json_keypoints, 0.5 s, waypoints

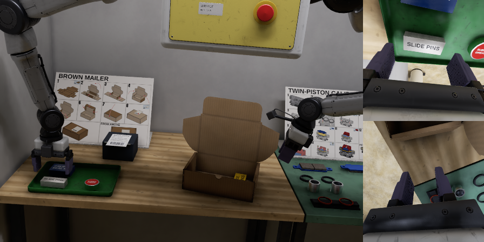R 278 -200 159, 4 34 -94, 99 -12 0, 40. L 160 538 68, 0 0 -100, 7 -100 0, 94. Base. Camera -938 -27 664, 93 13 -33, 16 -99 6
{"right": {"points": [273.5, -240.3, 271.8, 248.6, -196.4, 158.9, 308.1, -203.5, 158.8]}, "left": {"points": [159.2, 537.9, 187.8, 163.7, 480.9, 67.9, 155.5, 594.6, 67.8]}, "base": [0.0, 0.0, 0.000]}

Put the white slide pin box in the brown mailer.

{"right": {"points": [273.6, -240.1, 271.9, 248.6, -196.3, 158.9, 308.1, -203.5, 158.9]}, "left": {"points": [158.3, 537.3, 146.0, 162.9, 480.3, 26.1, 154.7, 594.0, 25.9]}, "base": [0.0, -0.1, 0.000]}
